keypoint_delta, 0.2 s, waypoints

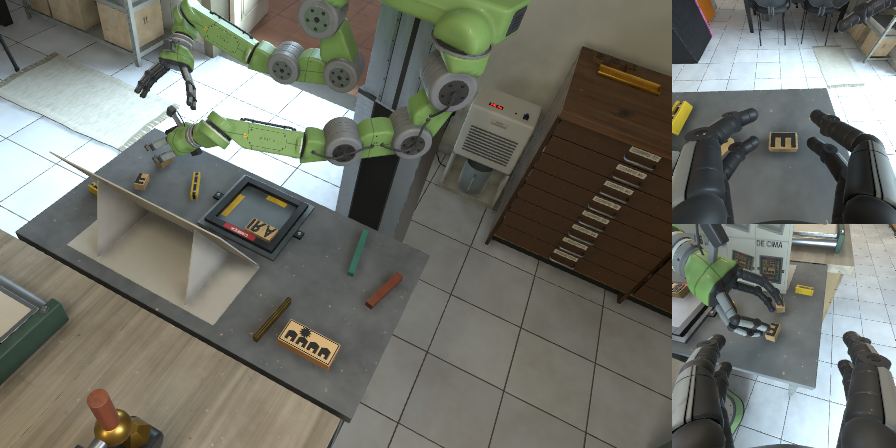R -361 869 1199, -16 60 -78, -98 0 20, 126, tips 18 -74 147, 18 74 147, -18 74 146, -18 -74 147. L -349 935 1074, -68 61 41, 51 0 86, 58, tips 18 37 147, 18 -37 147, -18 -37 147, -18 37 147. Base. Camera 1007, 10 74 67, 99 -14 0

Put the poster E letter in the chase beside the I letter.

R499500500501501500501501500t500501500i500500500m500500500r500500500 L494520506502501503498501495t500500500i500500500m500501500r500500500
